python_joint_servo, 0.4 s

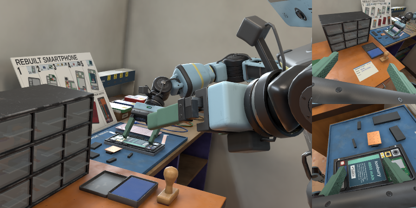R joints 116 51 -106 87 -44 43 -68, 583 -194 41, 16 72 -67, 98 -22 -1, 83. L joints 21 56 59 119 -67 91 -32, 371 445 289, 64 -64 -42, -74 -66 -13, 110. Torso joints 399. Base. Camera 340 923 419, 17 -96 -22, -97 -20 10
right.servo_j([2.017, 0.893, -1.854, 1.519, -0.770, 0.751, -1.182])
right.gripper.move(0.083)
left.servo_j([0.358, 0.980, 1.036, 2.072, -1.166, 1.582, -0.554])
left.gripper.move(0.110)
torso.move(0.399)
base.move(0.000, 0.000, 0.000)

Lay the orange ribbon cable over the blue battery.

right.servo_j([2.200, 0.977, -2.067, 1.754, -1.008, 0.453, -0.718])
right.gripper.move(0.039)
left.servo_j([0.358, 0.980, 1.036, 2.071, -1.166, 1.582, -0.554])
